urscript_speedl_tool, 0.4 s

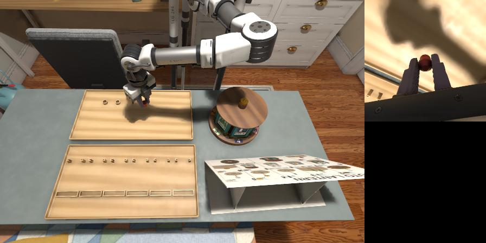R -142 604 448, 0 100 0, 70 0 71, 21. Base. Camera 1509, 2 86 51, 100 -2 0

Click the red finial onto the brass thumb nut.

speedl(in_tool([-0.202, 0.158, -0.086, 0.00, 0.00, 0.14]), a=5)
rq_move(254)
set_base([0.000, 0.000, 0.000])
